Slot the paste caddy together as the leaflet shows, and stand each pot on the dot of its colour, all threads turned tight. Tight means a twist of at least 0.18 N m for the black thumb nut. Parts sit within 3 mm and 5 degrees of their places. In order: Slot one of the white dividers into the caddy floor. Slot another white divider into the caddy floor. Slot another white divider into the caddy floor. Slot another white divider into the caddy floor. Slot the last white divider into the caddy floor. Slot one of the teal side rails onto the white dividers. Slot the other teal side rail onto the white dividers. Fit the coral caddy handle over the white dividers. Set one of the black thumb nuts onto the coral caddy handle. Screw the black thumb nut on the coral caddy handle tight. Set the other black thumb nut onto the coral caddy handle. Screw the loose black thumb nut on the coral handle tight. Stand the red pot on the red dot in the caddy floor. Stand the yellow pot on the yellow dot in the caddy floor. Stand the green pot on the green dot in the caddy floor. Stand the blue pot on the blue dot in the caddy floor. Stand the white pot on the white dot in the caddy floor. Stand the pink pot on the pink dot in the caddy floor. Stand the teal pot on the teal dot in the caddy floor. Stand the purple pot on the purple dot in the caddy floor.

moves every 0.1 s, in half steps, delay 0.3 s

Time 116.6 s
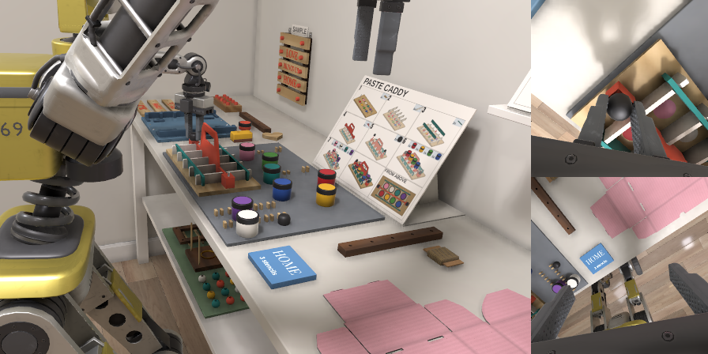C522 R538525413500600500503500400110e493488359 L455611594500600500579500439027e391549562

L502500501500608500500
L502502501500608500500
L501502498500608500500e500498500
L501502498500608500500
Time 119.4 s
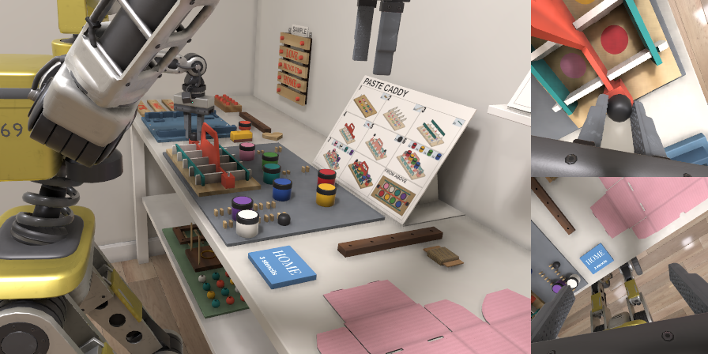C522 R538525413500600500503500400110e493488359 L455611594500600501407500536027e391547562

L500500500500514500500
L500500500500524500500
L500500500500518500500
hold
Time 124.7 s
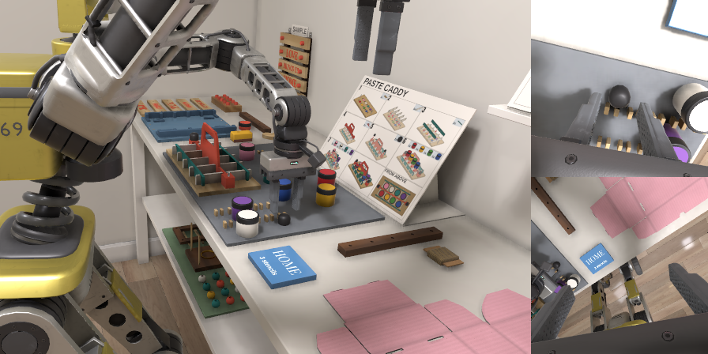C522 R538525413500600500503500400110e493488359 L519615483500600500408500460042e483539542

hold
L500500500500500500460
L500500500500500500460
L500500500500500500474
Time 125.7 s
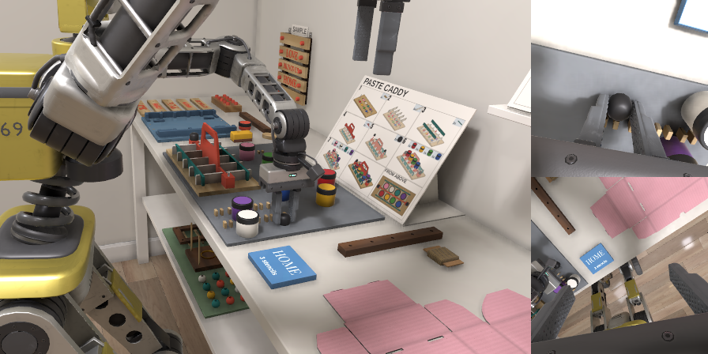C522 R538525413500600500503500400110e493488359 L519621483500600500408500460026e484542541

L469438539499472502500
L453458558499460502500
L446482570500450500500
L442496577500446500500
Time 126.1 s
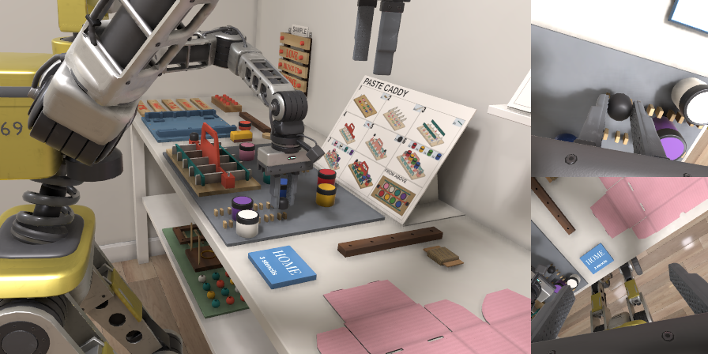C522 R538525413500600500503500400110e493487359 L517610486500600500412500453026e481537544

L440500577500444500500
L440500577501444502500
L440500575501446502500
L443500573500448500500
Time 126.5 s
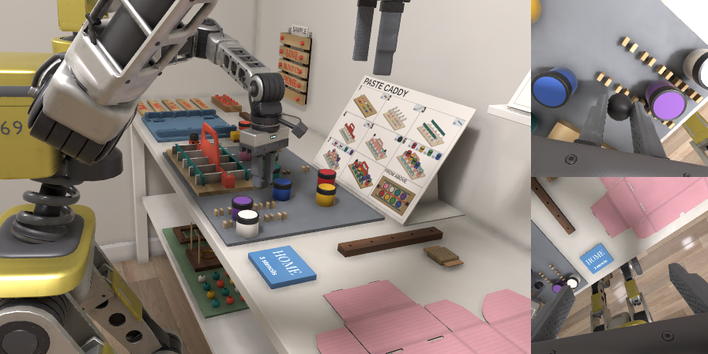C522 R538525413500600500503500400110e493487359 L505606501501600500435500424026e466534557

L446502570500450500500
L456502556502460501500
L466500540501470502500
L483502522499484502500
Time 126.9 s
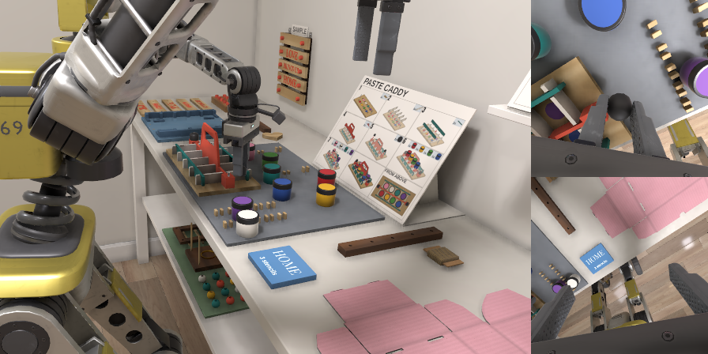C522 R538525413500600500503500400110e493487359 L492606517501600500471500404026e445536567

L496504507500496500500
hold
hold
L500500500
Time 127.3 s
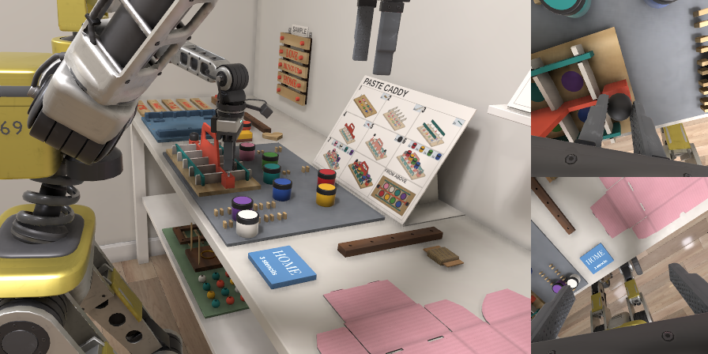C522 R538525413500600500503500400110e493487359 L486606525500600500490500401026e431538570

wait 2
L500504500
L500508500
L500510500
L500512500
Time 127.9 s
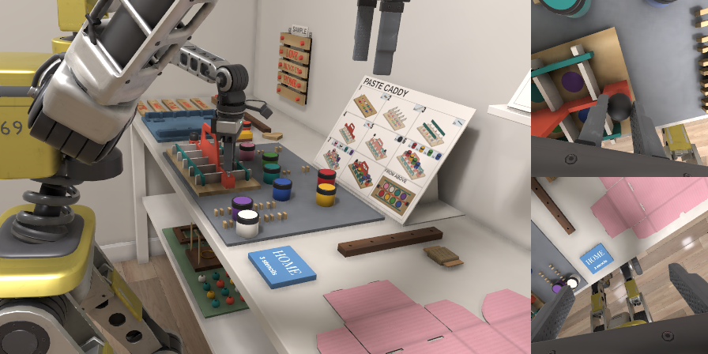C522 R538525413500600500503500400110e493487359 L486607525500600500489500401026e431539570

L500512500
L500510500
hold
hold
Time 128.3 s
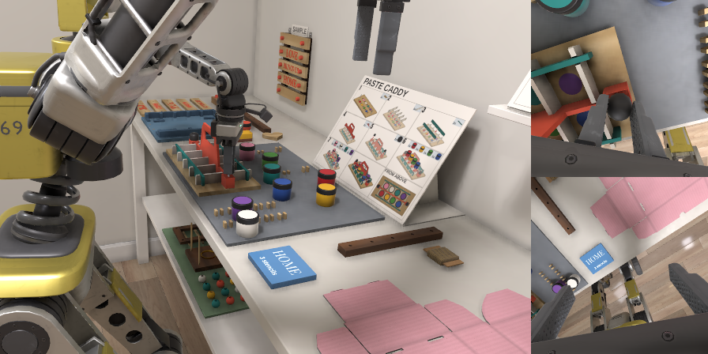C522 R538525413500600500503500400110e493487359 L486609525500600500489500401026e431539570

hold
L500504500500542500500
L500504500500584500500e501496498
L500504500500602500500
L500504500500604500500
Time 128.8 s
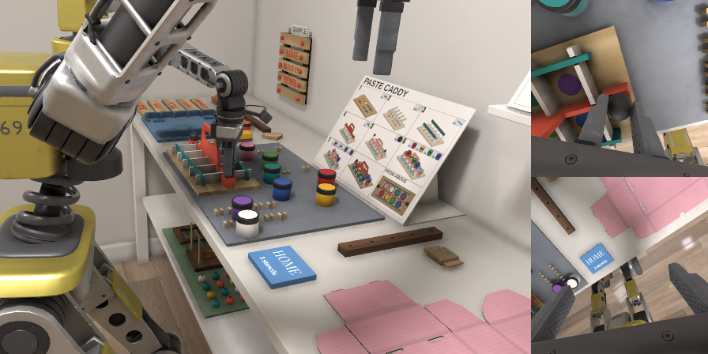C522 R538525413500600500503500400110e493487359 L486610525500600500489500401026e432539570

L500504500500604500500
L500504500500604500500
L500504500500604500500e501496498
L500504500500604500500
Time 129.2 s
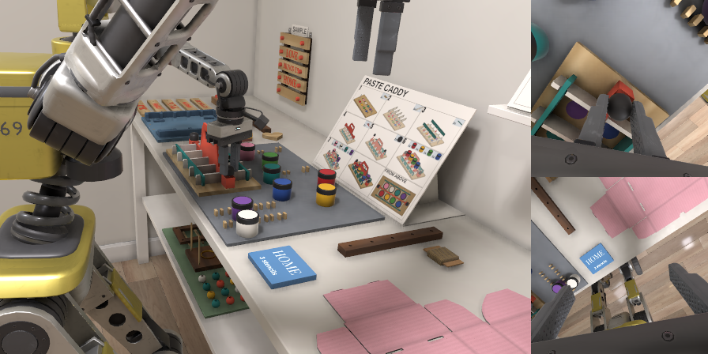C522 R538525413500600500503500400110e493488359 L486610525500600500429500430026e432539570

L500504500499604502500
L500504500499604502500
L500504500500604500500e500496500
L500504500498604499500
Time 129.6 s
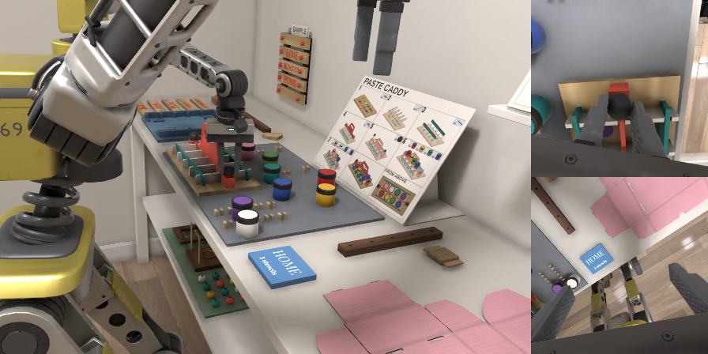C522 R538525412500600500503500400110e493488359 L486610525500600500400500498026e432539570

L500504500500604500500
L500504500500604500500
L500504500500604500500
L500504500500604500500e502494499
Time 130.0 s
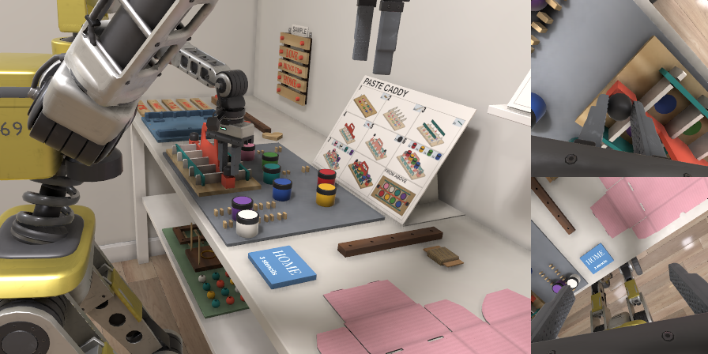C522 R538525413500600500503500400110e493488359 L486610525500600500427500568026e432538570

L500504500500604500500
L500502500499596502500
L500502500500562500500
L500502500500524500500
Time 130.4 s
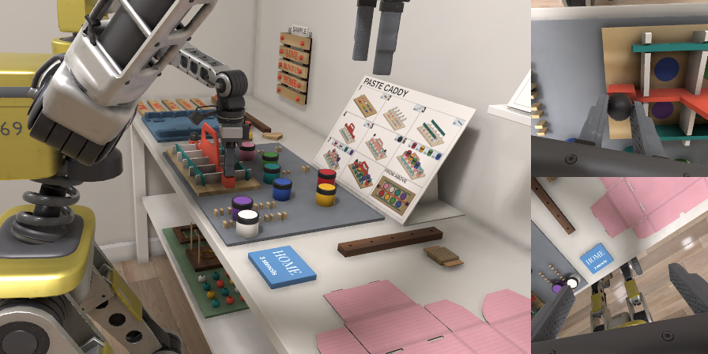C522 R538525413500600500503500400110e493487359 L486610525500600500494500600026e432538570

hold
hold
L500502500500500500510
L500502500500500500508
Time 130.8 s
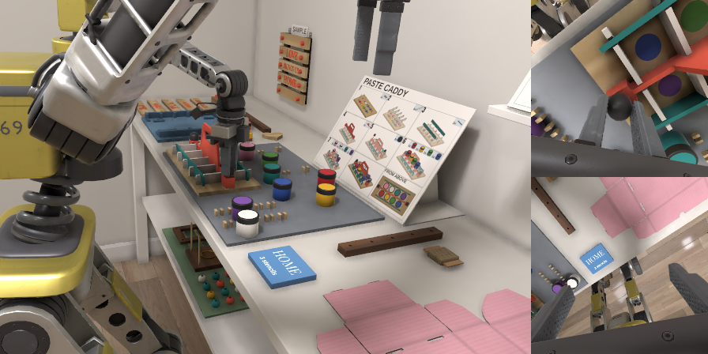C522 R538525413500600500503500400110e493487359 L486610525500600500540500592026e432538570

hold
hold
L500500500500476500500
L500500500500434500500
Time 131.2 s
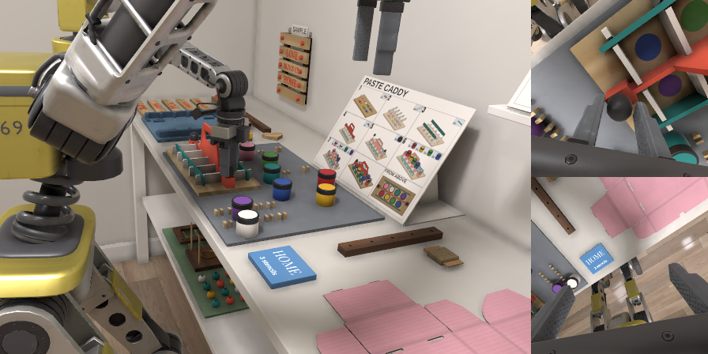C522 R538525413500600500503500400110e493487359 L486610525500600500540500592034e432538570

L500500500500402500500
L500500500500392500500e501496498
L500500500500392500500
L500500500500392500500
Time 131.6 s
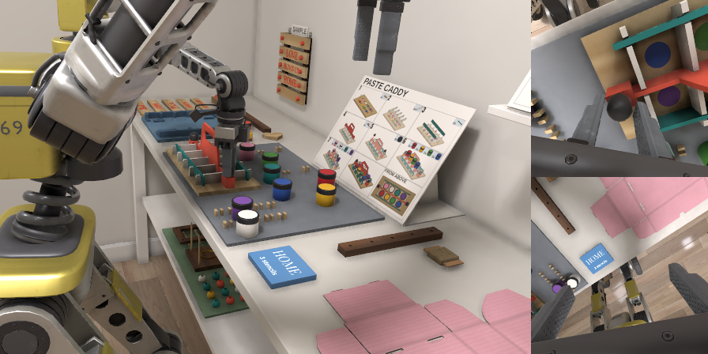C522 R538525413500600500503500400110e493487359 L486610525500600500509500600034e432538570

L498500499500392500500
L500500500500392500500
L500500500500392500500
L500500500500392500500e500498500
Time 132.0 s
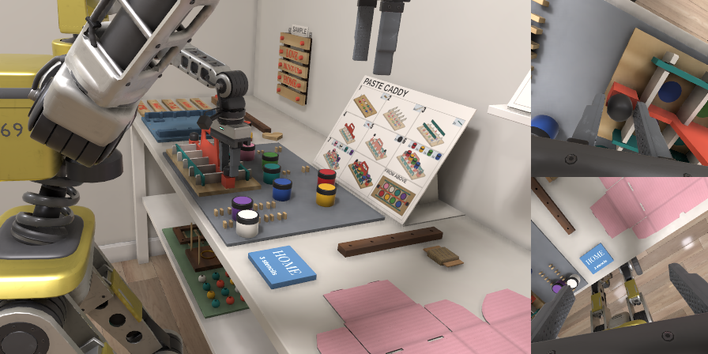C522 R538525413500600500503500400110e493488359 L486610525500600500434500575034e432538570

L500500500500392500500
L500500500500392500500
L500500500500392500500
L500500500500392500500e501498498
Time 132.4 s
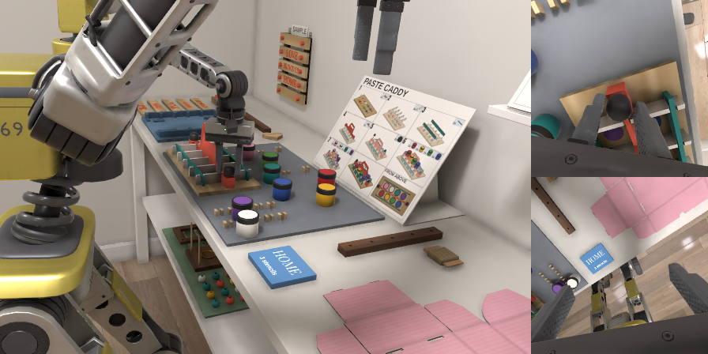C522 R538525413500600500503500400110e493488359 L486610525500600500401500514034e432539570

L500500500500392500500
L500500500500392500500
L500500500500392500500
L500500500500392500500
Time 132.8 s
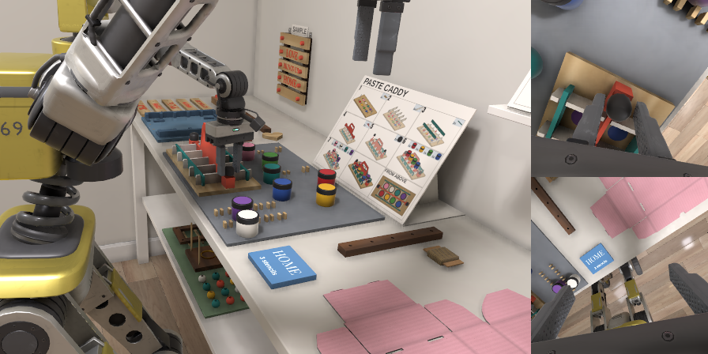C522 R538525413500600500503500400110e493488359 L486610525500600500428500431034e432539570

L500500500502392501500e502496499
L500500500502392501500
L500498500500392500500
L500500500500392500500
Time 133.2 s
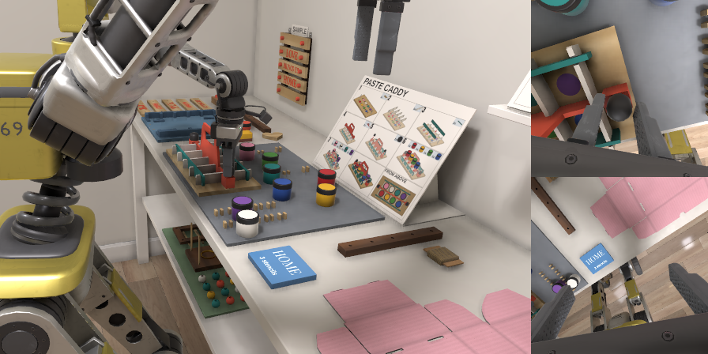C522 R538525413500600500503500400110e493488359 L486610525500600500490500400034e431540570

L500500500500392500500
L500500500500392500500e501498498
L500500500500392500500
L500500500500392500500
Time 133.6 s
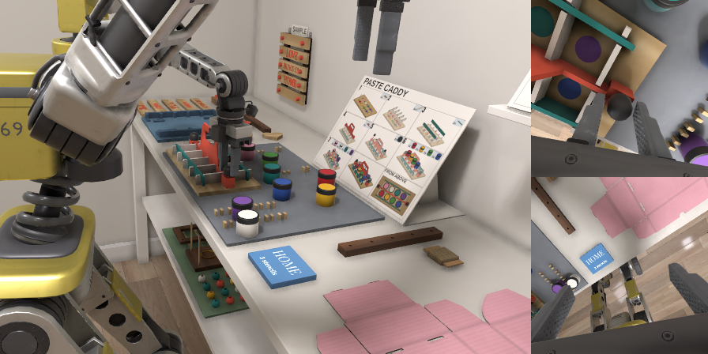C522 R538525413500600500503500400110e493488359 L486610525500600500565500424034e432540570

L500500500500392500500
L502500501500392500500e501498498
L500500500500416500500
L500500500500458500500
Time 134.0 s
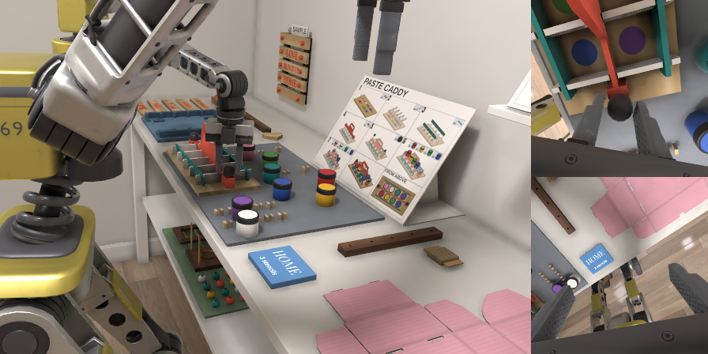C522 R538525413500600500503500400110e493488359 L486610525500600500600500505034e431540570

hold
hold
L500500500500502500466
hold
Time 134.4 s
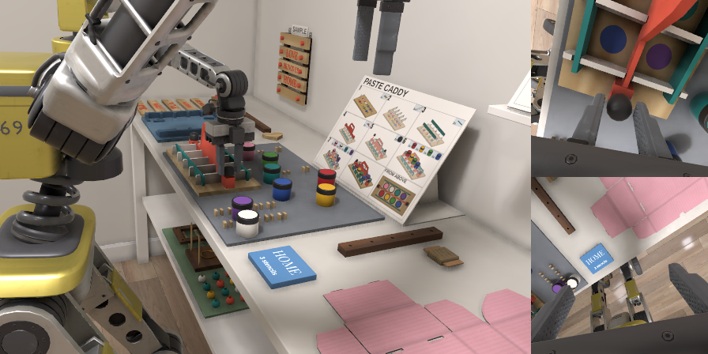C522 R538525413500600500503500400110e493487359 L486610525500600500586500551034e431540570

L500500500500500500500
hold
L500500500500524500500
L500500500500566500500
L500500500500598500500
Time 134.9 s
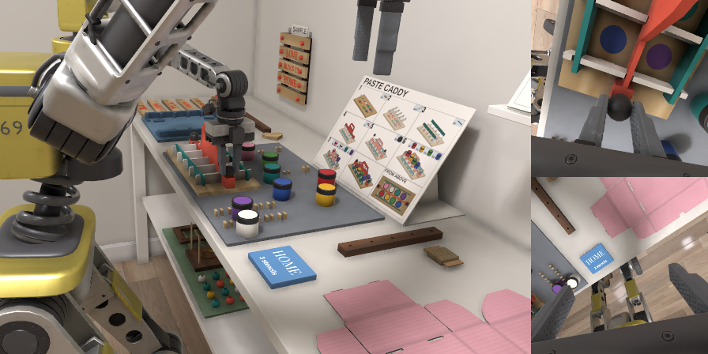C522 R538525413500600500503500400110e493487359 L486610525500600500586500551026e431540570

Re500502500 L500500500500608500500e502494499
L500500500500608500500
L500500500500608500500
L500500500500608500500
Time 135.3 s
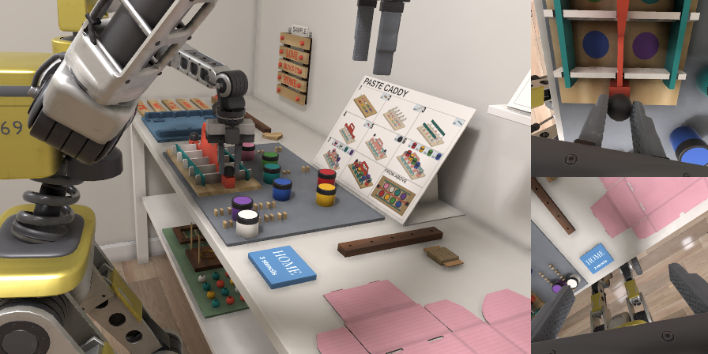C522 R538525413500600500503500400110e493487359 L486610525500600500599500511026e431540570

L500500500500608500500
L500500500500608500500
Re500502500 L500500500500608500500e502494499
L500502500500608500500
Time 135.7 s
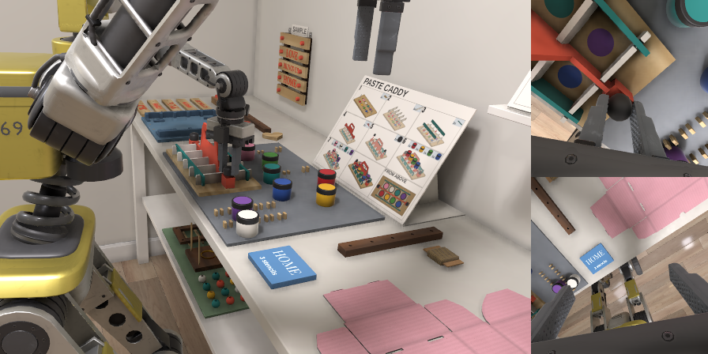C522 R538525413500600500503500400110e493488359 L486610525500600500577500436026e431539570

L500502500500608500500
L500502500500608500500
L500502500500608500500
L500502500500610500500e500496500
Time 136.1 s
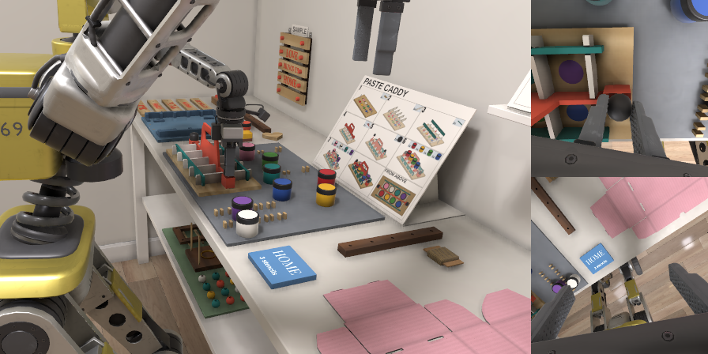C522 R538525413500600500503500400110e493488359 L486610525500600500507500400026e432539570

L500502500500610500500
L500502500500608500500
L500502500500608500500
L500502500500608500500e498496501
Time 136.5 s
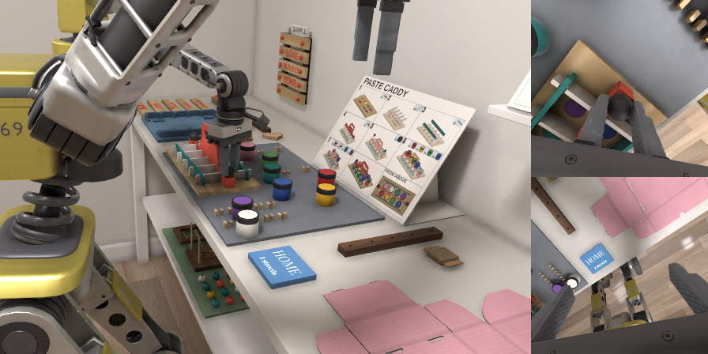C522 R538525413500600500503500400110e493488359 L486610525500600500432500426026e432539570

L500502500498608499500
L500502500498608499500
L500502500500608500500
L500502500500608500500e500496500
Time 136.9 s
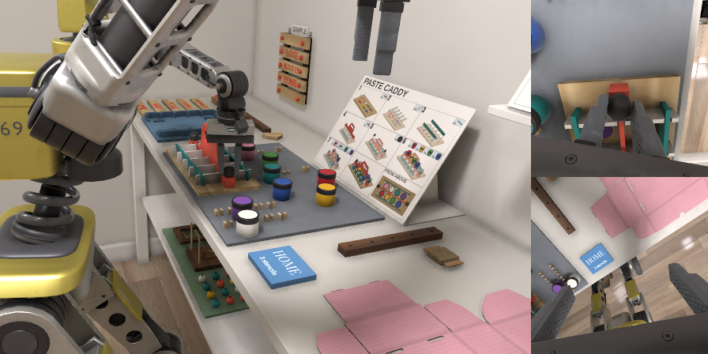C522 R538525413500600500503500400110e493488359 L486610525500600500400500498026e432539570

L500502500500608500500
L500502500500608500500
L500502500498608499500
L500502500500608500500e501496498
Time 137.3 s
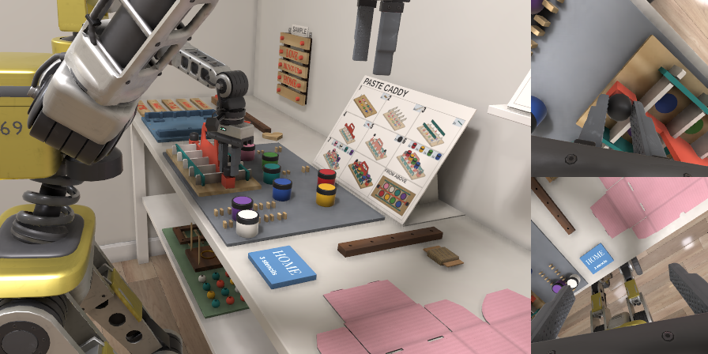C522 R538525413500600500503500400110e493488359 L486610525500600500429500571026e432538570

L500502500500608500500
L500502500500584500500
L500502500500542500500
hold
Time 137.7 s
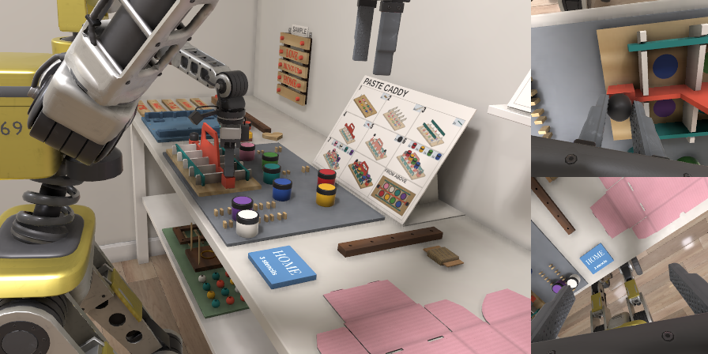C522 R538525413500600500503500400110e493488359 L486610525500600500502500600026e432538570

hold
L500502500500500500510
L500502500500500500508
hold
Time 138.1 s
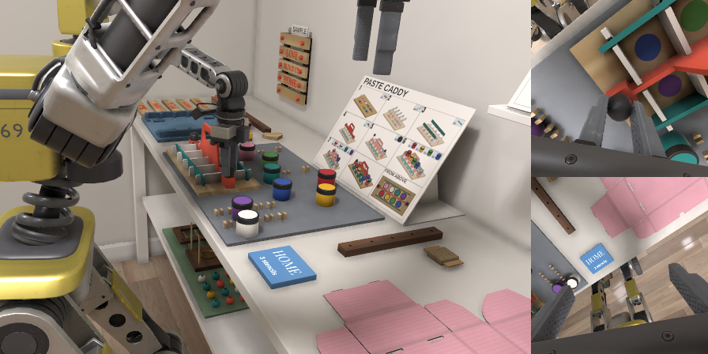C522 R538525413500600500503500400110e493488359 L486610525500600500540500592026e432538570

hold
L500500500500492500500
L500500500500454500500
L500500500500414500500
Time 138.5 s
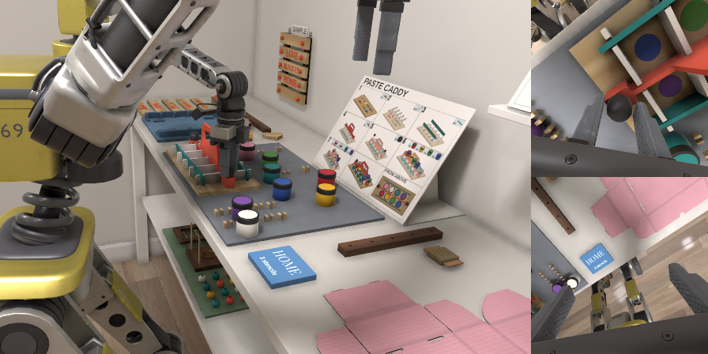C522 R538525413500600500503500400110e493488359 L486611525500600500540500591034e432538570

L500500500500396500500e500496500
L500500500500392500500
L500498500500392500500
L500500500500392500500
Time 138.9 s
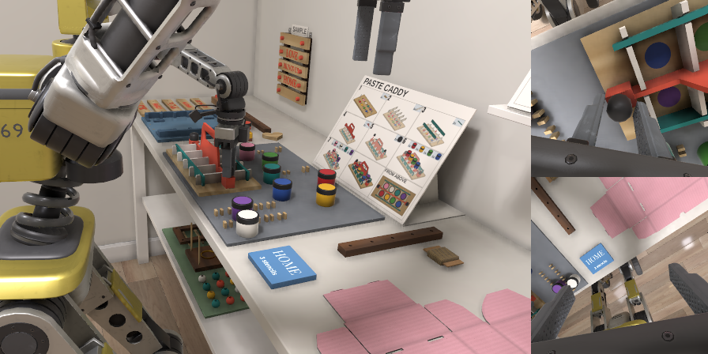C522 R538525413500600500503500400110e493488359 L486611525500600500509500600034e432539570

L500500500500392500500
L500500500500392500500e500500500
L500500500500392500500
L500500500500392500500
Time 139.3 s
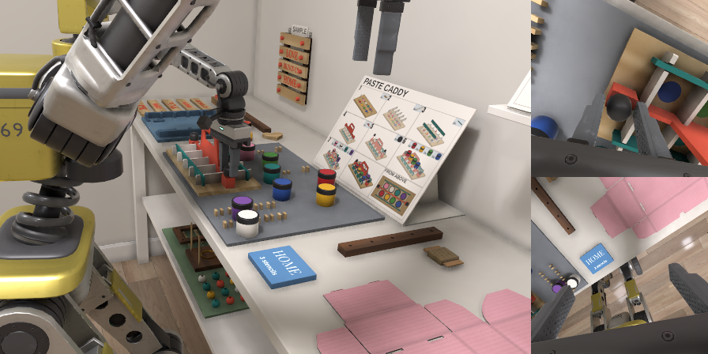C522 R538525413500600500503500400110e493488359 L486611525500600500434500575034e432539570

L500500500500392500500
L500500500500392500500e501498498
L500500500500392500500
L500500500500392500500
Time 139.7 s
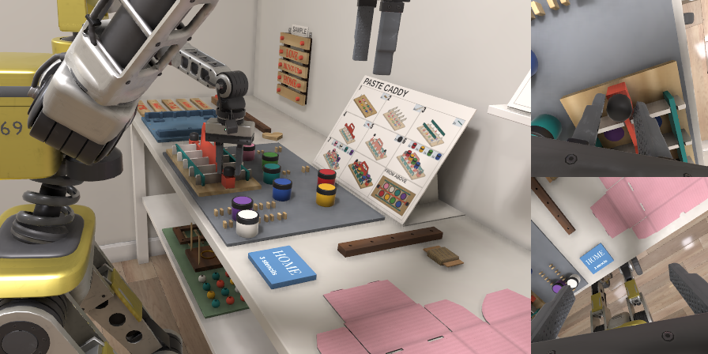C522 R538525413500600500503500400110e493488359 L486610525500600500400500505034e432539570

L500500500502392501500
L500500500502392501500e502498499
L500500500500392500500
L500500500500392500500
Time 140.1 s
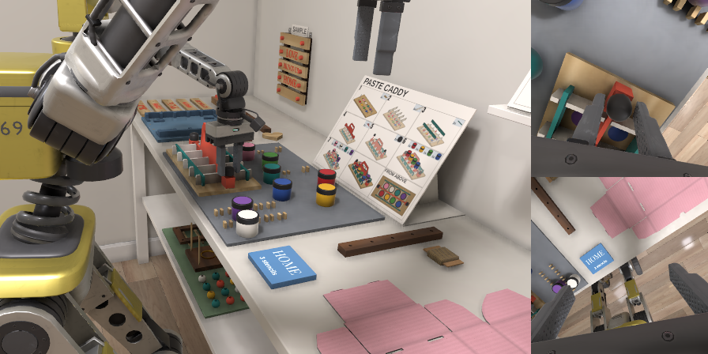C522 R538525413500600500503500400110e493488359 L486610525500600499428500431034e432539570

L500500500500390500500
L500500500500392500500e499496498
L500500500500392500500
L500498500502392501500
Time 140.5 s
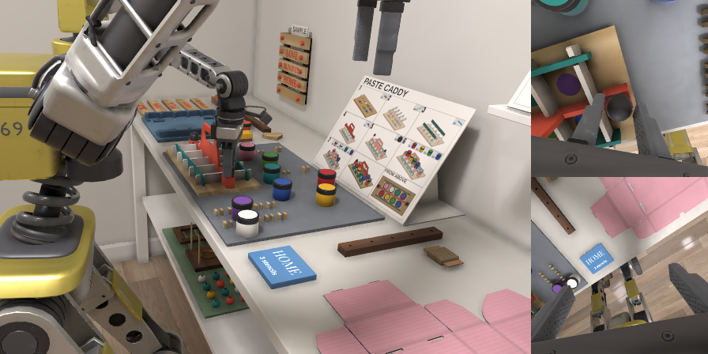C522 R538525413500600500503500400110e493488359 L486610525500600500490500401034e432539570

L500500500500392500500
L500500500500392500500
L500500500500392500500
L500500500500392500500e501496498
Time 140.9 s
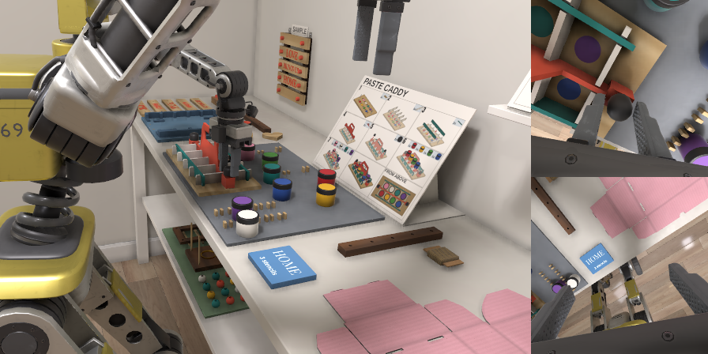C522 R538525413500600500503500400110e493488359 L486610525500600500573500431034e432539570

L500500500500392500500
L500500500500400500500
L500500500500436500500
hold
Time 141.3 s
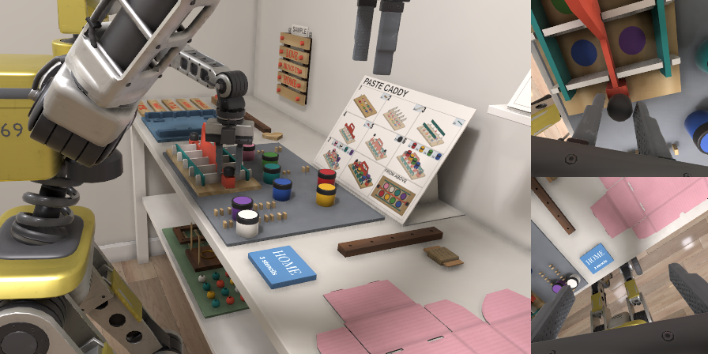C522 R538525413500600500503500400110e493488359 L486610525500600500600500505034e431540570

hold
L500500500500500500466
hold
hold
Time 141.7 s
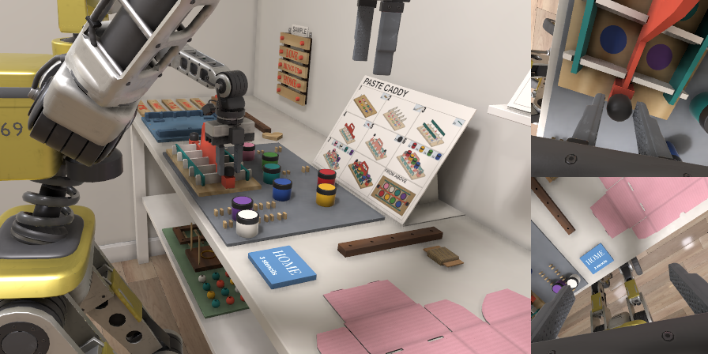C522 R538525413500600500503500400110e493488359 L486610525500600500586500551034e431540570

hold
L500500500500508500500
L500500500500546500500
L500500500500586500500
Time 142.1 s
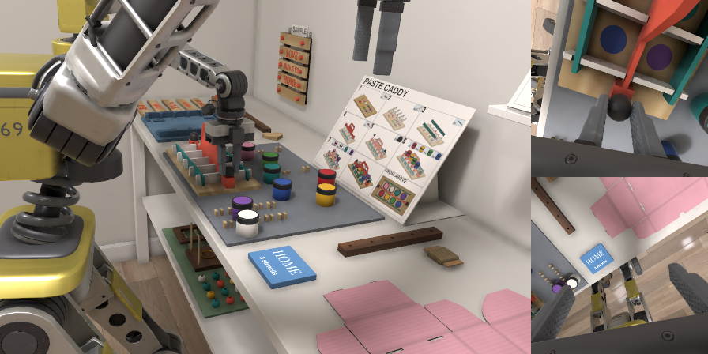C522 R538525413500600500503500400110e493488359 L486610525500600500586500551026e431540570

L500500500500604500500e503494497
L500500500500606500500
L500500500500608500500
L500500500500608500500
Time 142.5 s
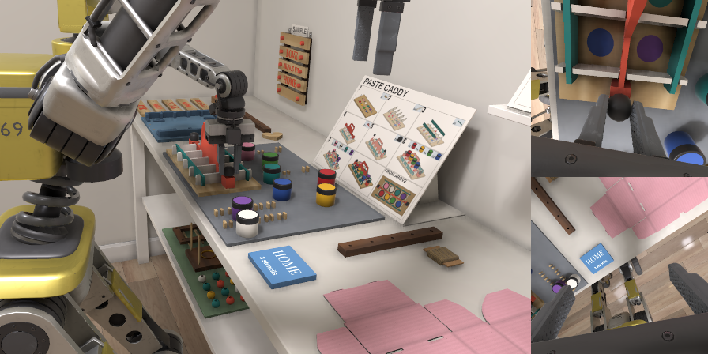C522 R538525413500600500503500400110e493488359 L486610525500600500598500520026e431540570

L500500500500608500500
L500500500500608500500
Re500502500 L500500500500608500500e502494499
L500502500500608500500
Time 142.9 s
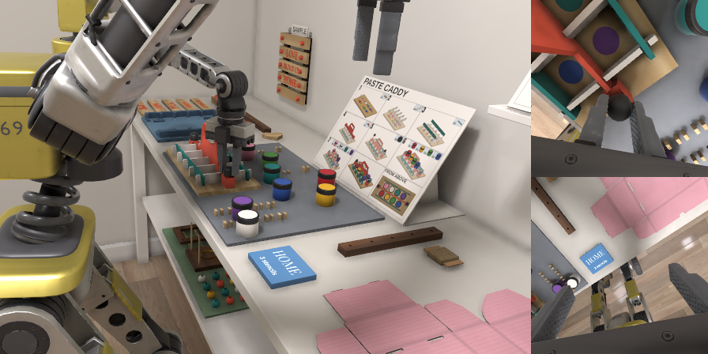C522 R538525413500600500503500400110e493488359 L486610525500600500583500444026e431540570

L500502500500608500500
L500502500500608500500
L500502500500610500500
L500502500500610500500e500496500
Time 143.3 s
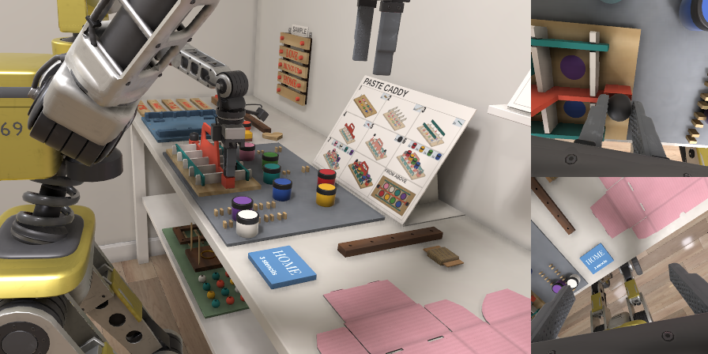C522 R538525413500600500503500400110e493488359 L486610525500600500517500401026e432539570

L500502500500608500500
L500502500500608500500
L500502500500608500500
L500502500500608500500e498494499
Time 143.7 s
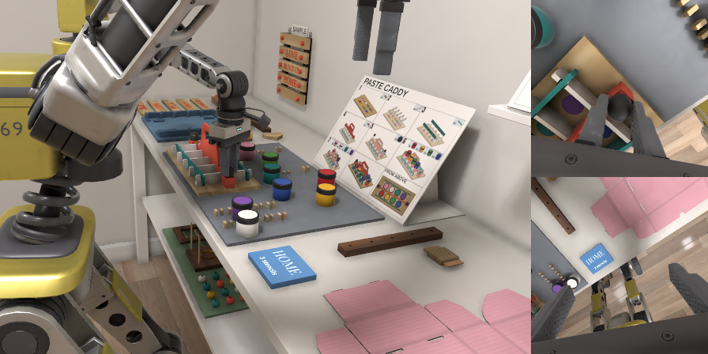C522 R538525413500600500503500400110e493488359 L486610525500600500440500420026e432539570

L500502500498608499500
L500502500498608499500
L500502500500608500500
L500502500500608500500
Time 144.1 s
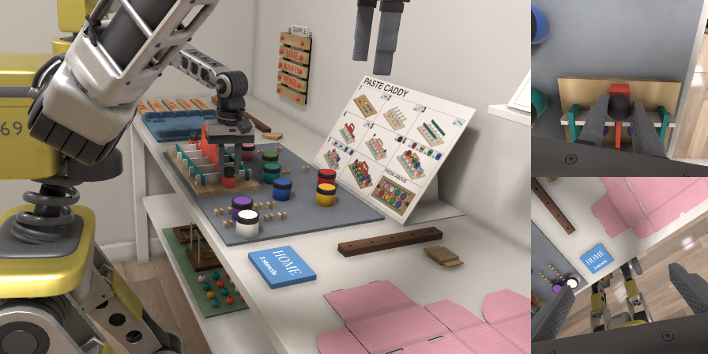C522 R538525413500600500503500400110e493488359 L486610525500600500401500488026e432538570

L500502500500608500500e500496500
L500502500500608500500
L500502500500608500500
L500502500500610500500
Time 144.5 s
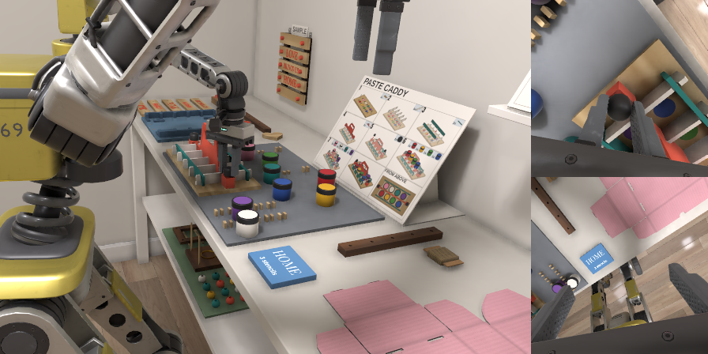C522 R538525413500600500503500400110e493488359 L486610525500600500423500563026e432539570

L500502500500610500500e500496500
L500502500500600500500
L500502500500562500500
L500502500499524502500
